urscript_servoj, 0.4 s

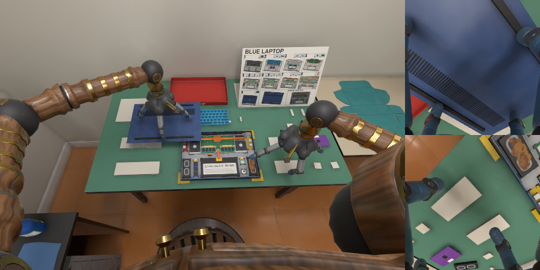R joints 100 73 -114 137 61 -87 46, 381 -418 94, 0 0 -100, 100 -8 0, 110, tips 0 -71 179, 146 0 157, 0 58 179, -146 0 158. L joints 30 73 -99 92 72 -82 56, 684 72 70, 0 0 -100, -99 14 0, 176, tips 0 99 179, 121 0 175, 0 -97 179, -121 0 175. Torso joints 386. Base. Head -10 58. Camera 104 -14 816, 52 -9 -85, -17 -98 0
servoj([1.7408, 1.2738, -1.9830, 2.3977, 1.0652, -1.5261, 0.8086]) # right
rq_move(112) # right
set_thumb([0.000, -0.071, 0.179]) # right
set_index([0.146, 0.000, 0.157]) # right
set_middle([0.000, 0.058, 0.179]) # right
set_ring([-0.146, 0.000, 0.158]) # right
servoj([0.5311, 1.2722, -1.7300, 1.6041, 1.2622, -1.4305, 0.9776]) # left
rq_move(25) # left
set_thumb([0.000, 0.099, 0.179]) # left
set_index([0.121, 0.000, 0.175]) # left
set_middle([0.000, -0.097, 0.179]) # left
set_ring([-0.121, 0.000, 0.175]) # left
set_torso([0.386])
set_base([0.000, 0.000, 0.0000])
set_head([-0.1753, 1.0135])

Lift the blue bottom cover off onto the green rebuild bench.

servoj([1.7422, 1.2610, -1.9835, 2.4015, 1.0587, -1.5378, 0.8688]) # right
rq_move(145) # right
set_thumb([0.000, -0.052, 0.179]) # right
set_middle([0.000, 0.051, 0.179]) # right
servoj([0.5693, 1.2901, -1.7044, 1.4149, 1.3022, -1.4011, 0.7495]) # left
rq_move(45) # left
set_thumb([0.000, 0.063, 0.181]) # left
set_middle([0.000, -0.046, 0.178]) # left
set_base([0.000, 0.000, 0.0002])
